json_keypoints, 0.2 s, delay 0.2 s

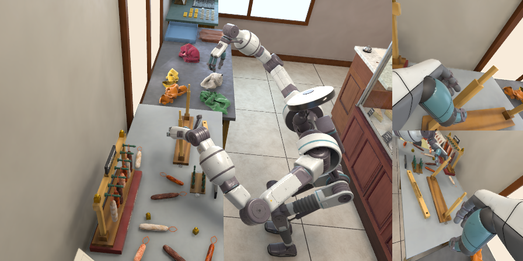R 657 -454 345, 0 0 -100, 70 72 0, 37, tips 22 29 153, 30 87 155, 6 86 154. L 838 80 202, -7 -78 -62, -99 -1 11, 44, tips 21 -26 153, 30 -91 154, 6 -90 155. Base. Camera 758 1468 1332, 0 -78 -62, -100 -6 8
{"right": {"points": [657.2, -454.2, 464.7, 637.2, -474.6, 344.7, 676.8, -433.8, 344.7], "thumb": [21.6, 29.3, 153.4], "index": [30.4, 86.9, 155.1], "middle": [5.6, 86.2, 154.2]}, "left": {"points": [845.6, 174.1, 276.3, 805.8, 79.9, 205.7, 869.6, 80.3, 198.4], "thumb": [21.5, -25.9, 153.2], "index": [29.7, -90.6, 154.2], "middle": [5.9, -90.5, 154.8]}, "base": [0.0, 0.0, 0.000]}

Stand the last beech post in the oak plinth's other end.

{"right": {"points": [657.2, -454.3, 464.6, 637.3, -474.6, 344.6, 676.8, -433.8, 344.6], "thumb": [21.8, 29.4, 153.4], "index": [30.3, 86.9, 155.1], "middle": [5.7, 86.2, 154.2]}, "left": {"points": [845.8, 167.2, 271.5, 814.2, 72.6, 200.5, 862.0, 73.2, 194.8], "thumb": [21.5, -33.8, 153.2], "index": [29.7, -82.3, 155.0], "middle": [5.9, -80.1, 154.8]}, "base": [0.1, 0.2, 0.000]}
